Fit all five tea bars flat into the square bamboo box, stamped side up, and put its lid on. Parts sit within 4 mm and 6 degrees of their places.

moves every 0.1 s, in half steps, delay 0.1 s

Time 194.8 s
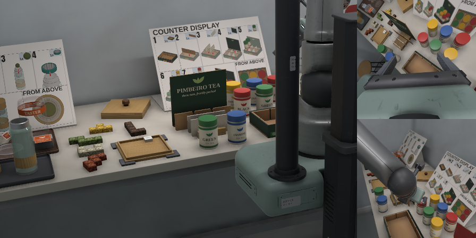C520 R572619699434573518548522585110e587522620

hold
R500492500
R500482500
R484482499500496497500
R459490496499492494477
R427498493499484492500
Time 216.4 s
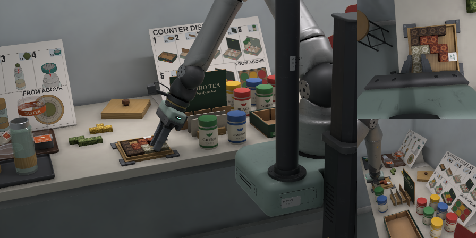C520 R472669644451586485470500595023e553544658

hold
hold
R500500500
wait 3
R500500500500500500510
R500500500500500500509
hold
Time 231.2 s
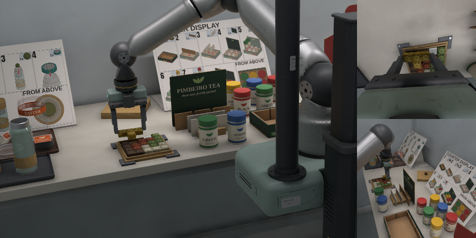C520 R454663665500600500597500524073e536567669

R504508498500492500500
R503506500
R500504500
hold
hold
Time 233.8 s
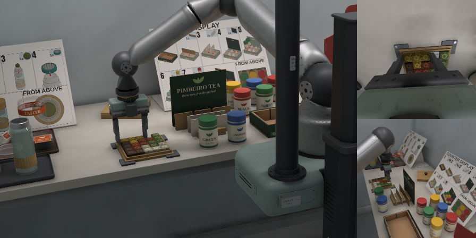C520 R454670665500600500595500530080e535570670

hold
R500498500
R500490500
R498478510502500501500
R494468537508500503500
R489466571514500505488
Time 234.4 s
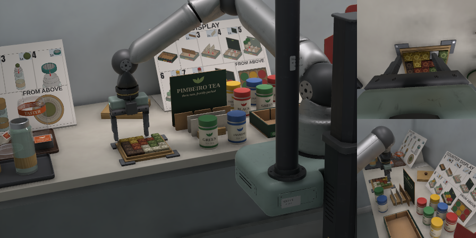C520 R454667666499600501595500530082e535568670

R486474607520500507500
R482484637524502507486
R480492647527502507500e498522513
R480498647529500508488e494530515
R480500647528500510500e490534515
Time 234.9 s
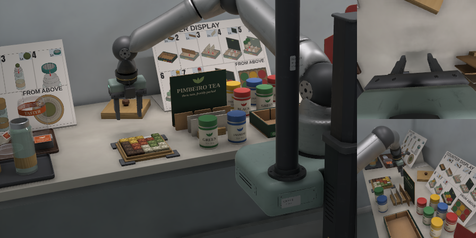C520 R450661696494598520596500529058e536569671

R481500643528500510500e486538512
R482500634527500507500e482544512
R482500617524500507500
R485502592520500507500
R490502566514500505500
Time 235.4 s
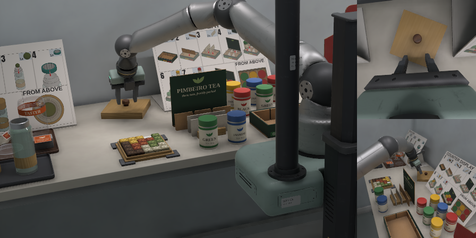C520 R445661733487590542596500529046e532581675

R492500543509500504500
R496500527506500502500
R498500510
R498502503502500501500
R499500502
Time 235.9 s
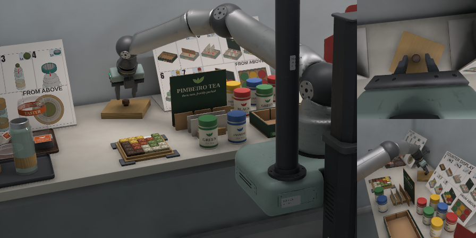C520 R444661744486586549596500529046e530586676

hold
hold
R497510500
R496520502
R499526502
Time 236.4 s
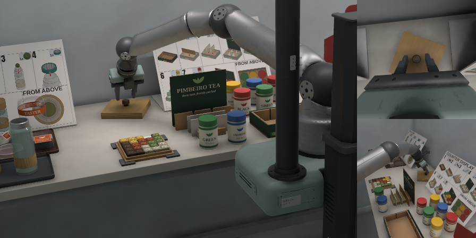C520 R443663744485586549596500529046e530586676

R500522500
R500516500
R499508502500500500472
hold
hold
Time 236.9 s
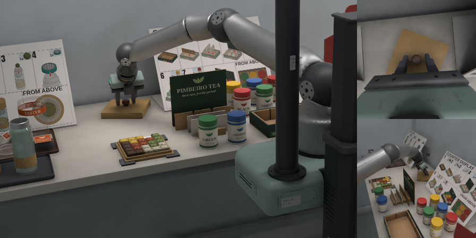C520 R443667745485586549596500529029e528589676

hold
R500498500
R500490500
R501478496500500500490
R507462473500496500500
R513454443500492500500
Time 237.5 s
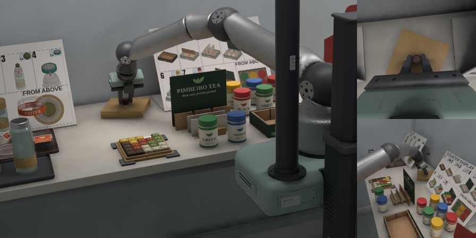C520 R443665744485586549596500529025e529588676

R521458407500488500500e545412485
R529474379498484499500e548408477
R531488365498480499500e540410467
R532496361498480499500e530420460
R532500361498480499500e524430456
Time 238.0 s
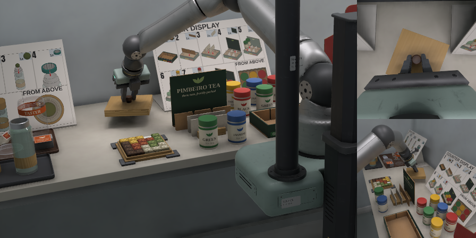C520 R449656718479585547591500541025e540565670

R532500361500480500500e518438454
R531500358500480500500e513444450
R532502361498480499500e508452450
R529502371498482499500e505460455
R524500385498484499500e501468460
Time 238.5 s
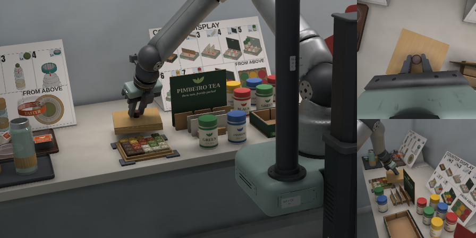C520 R458656680470585543582500557025e544548657

R518504405498486499500e497478469
R515508430500490500500e495488479
R511512454500494500500
R506512470500496500500
R503510485
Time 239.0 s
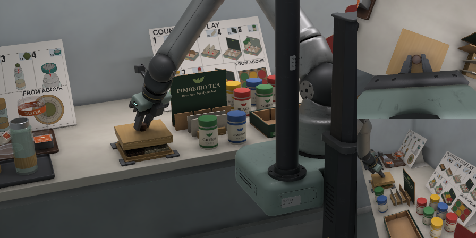C520 R463658657466586539575500566025e544542649

R500508493
R500506497
hold
hold
hold
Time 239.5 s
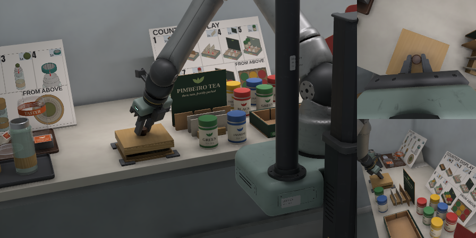C520 R463660655466586539575500567025e542543649

R499502502
R498506503500498500500
R498508503
R500510503
R500510500
R500510500
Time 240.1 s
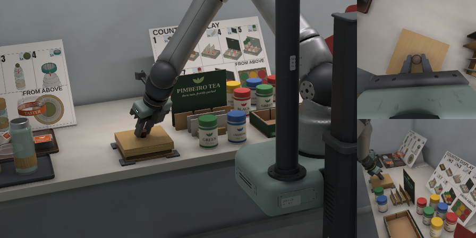C520 R463662656465586538574500567025e542544650

R500508500
R500508500
R501510498
R501510498
R500506500
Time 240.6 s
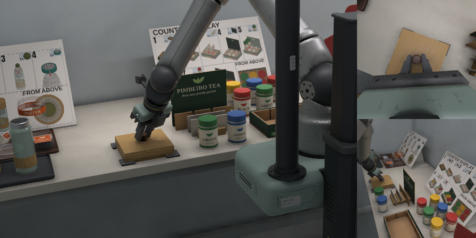C520 R463665656465586538574500567025e540546651

R500504500
hold
hold
R500500500
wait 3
R500500500500500500517
hold
hold
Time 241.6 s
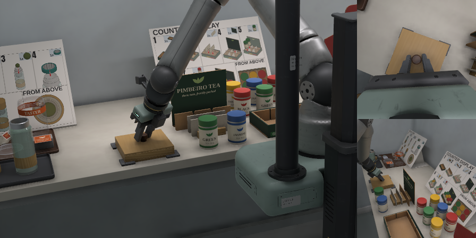C520 R463665656465586538574500567041e540546652

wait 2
R500496500
R500488500
R500478500
R503464495
R512446486
